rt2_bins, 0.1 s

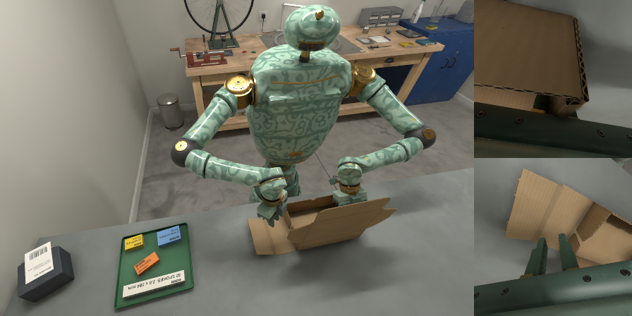R 442 -185 106, 8 11 -99, -66 75 2, 20. L 445 130 23, 50 5 -86, -1 100 5, 11. Base. Camera 808 -357 824, -69 9 -72, 16 99 -3

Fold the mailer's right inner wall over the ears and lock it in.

0 130 120 127 133 127 105 230 128 128 128 128 128 128 235 128 128 128
